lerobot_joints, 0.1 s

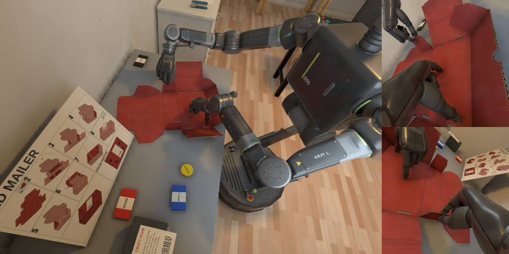R joints 50 37 -23 61 83 -85 -70, 559 -317 828, 4 10 -99, 34 94 11, 0, tips 15 39 125, 16 54 126, 7 44 74, -10 40 66, -21 39 60. L joints 58 7 -78 87 45 -57 15, 429 -145 772, 1 -1 -100, -47 88 -1, 74, tips 14 15 122, 15 -105 123, 7 -44 74, -10 -40 66, -22 -39 59. Torso joints 267. Base. Camera 651 392 1503, -19 -53 -83, -98 19 10
{"right_j1.pos": 49.6, "right_j2.pos": 37.2, "right_j3.pos": -22.5, "right_j4.pos": 60.5, "right_j5.pos": 82.9, "right_j6.pos": -85.1, "right_j7.pos": -70.4, "right_grip.pos": 0, "right_thumb_x.pos": 14.6, "right_thumb_y.pos": 39.0, "right_thumb_z.pos": 125.4, "right_index_x.pos": 16.3, "right_index_y.pos": 54.1, "right_index_z.pos": 126.3, "right_middle_x.pos": 6.6, "right_middle_y.pos": 43.7, "right_middle_z.pos": 74.3, "right_ring_x.pos": -10.0, "right_ring_y.pos": 40.1, "right_ring_z.pos": 66.5, "right_little_x.pos": -21.4, "right_little_y.pos": 39.1, "right_little_z.pos": 59.5, "left_j1.pos": 57.8, "left_j2.pos": 7.1, "left_j3.pos": -78.1, "left_j4.pos": 86.8, "left_j5.pos": 44.9, "left_j6.pos": -57.0, "left_j7.pos": 15.0, "left_grip.pos": 77, "left_thumb_x.pos": 14.1, "left_thumb_y.pos": 14.7, "left_thumb_z.pos": 122.1, "left_index_x.pos": 14.7, "left_index_y.pos": -104.9, "left_index_z.pos": 123.4, "left_middle_x.pos": 6.6, "left_middle_y.pos": -43.8, "left_middle_z.pos": 74.3, "left_ring_x.pos": -9.9, "left_ring_y.pos": -40.1, "left_ring_z.pos": 65.8, "left_little_x.pos": -21.6, "left_little_y.pos": -38.5, "left_little_z.pos": 59.2, "t1.pos": 267.3, "forward.pos": 0.0, "left.pos": 0.0, "turn_left.pos": 0.0}

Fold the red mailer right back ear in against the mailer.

{"right_j1.pos": 48.0, "right_j2.pos": 38.2, "right_j3.pos": -22.0, "right_j4.pos": 64.3, "right_j5.pos": 83.3, "right_j6.pos": -85.2, "right_j7.pos": -68.1, "right_grip.pos": 0, "right_thumb_x.pos": 17.6, "right_thumb_y.pos": 61.0, "right_thumb_z.pos": 114.7, "right_index_x.pos": 20.3, "right_index_y.pos": 31.6, "right_index_z.pos": 115.2, "right_middle_x.pos": 6.6, "right_middle_y.pos": 43.7, "right_middle_z.pos": 71.3, "right_ring_x.pos": -10.0, "right_ring_y.pos": 40.1, "right_ring_z.pos": 63.5, "right_little_x.pos": -21.0, "right_little_y.pos": 39.1, "right_little_z.pos": 57.0, "left_j1.pos": 57.0, "left_j2.pos": 7.0, "left_j3.pos": -78.7, "left_j4.pos": 85.6, "left_j5.pos": 44.5, "left_j6.pos": -56.3, "left_j7.pos": 14.7, "left_grip.pos": 62, "left_thumb_x.pos": 17.5, "left_thumb_y.pos": 7.4, "left_thumb_z.pos": 125.0, "left_index_x.pos": 16.8, "left_index_y.pos": -101.3, "left_index_z.pos": 124.9, "left_middle_x.pos": 6.6, "left_middle_y.pos": -43.7, "left_middle_z.pos": 74.4, "left_ring_x.pos": -9.9, "left_ring_y.pos": -40.2, "left_ring_z.pos": 65.6, "left_little_x.pos": -21.4, "left_little_y.pos": -38.6, "left_little_z.pos": 59.3, "t1.pos": 266.7, "forward.pos": 0.0, "left.pos": 0.0, "turn_left.pos": 0.0}
